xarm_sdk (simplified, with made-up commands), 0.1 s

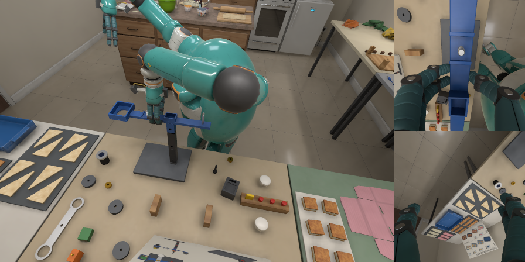R 329 -334 454, 27 -2 -96, 9 100 0, 126, tips 0 -75 146, 12 74 147, -12 74 147. L 316 85 301, 0 0 -100, -70 -71 0, 24, tips 0 21 145, 12 -20 146, -12 -20 147. Base. Camera 518 600 805, -41 -55 -73, -83 56 4
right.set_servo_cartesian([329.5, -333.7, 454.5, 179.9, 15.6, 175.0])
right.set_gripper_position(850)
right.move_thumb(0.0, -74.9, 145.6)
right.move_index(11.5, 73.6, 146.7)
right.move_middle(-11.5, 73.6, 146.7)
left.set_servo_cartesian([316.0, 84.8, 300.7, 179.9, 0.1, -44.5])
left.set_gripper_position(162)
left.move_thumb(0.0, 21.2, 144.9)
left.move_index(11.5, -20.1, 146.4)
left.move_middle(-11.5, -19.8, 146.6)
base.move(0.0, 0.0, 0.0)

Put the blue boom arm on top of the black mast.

right.set_servo_cartesian([329.6, -333.6, 454.4, 180.0, 15.6, 175.0])
left.set_servo_cartesian([315.2, 84.3, 297.6, 179.9, 0.0, -44.5])
left.set_gripper_position(62)
left.move_thumb(0.0, -1.3, 135.2)
left.move_index(11.5, -3.3, 139.9)
left.move_middle(-11.5, -1.0, 139.7)
